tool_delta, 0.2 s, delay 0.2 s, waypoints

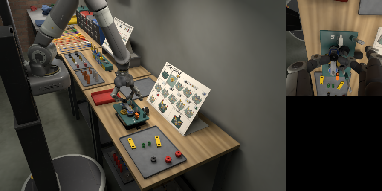R -106 740 1162, 1 100 1, 89 -1 46, 19, tips 0 -23 158, 30 99 175, 0 19 160, -30 96 176. Base. Camera 863, 0 52 85, 100 -1 0

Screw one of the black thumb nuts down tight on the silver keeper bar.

R499499501501499598485t500509496i500500500m500486493r500498500 B500500500
